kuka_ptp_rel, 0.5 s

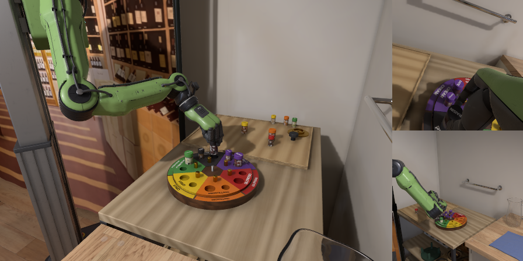R joints -9 36 107 -76 88, 436 -419 92, 24 7 -97, 33 -94 1, 14, tips 15 25 124, 16 64 126, 7 45 63, -10 43 56. Torso joints 889. Base. Camera 52 -1063 444, 41 83 -38, 89 -45 -2

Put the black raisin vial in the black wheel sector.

PTP_REL {A1 0.06, A2 -0.30, A3 -0.86, A4 0.80, A5 0.17}
GRIP(0.0)
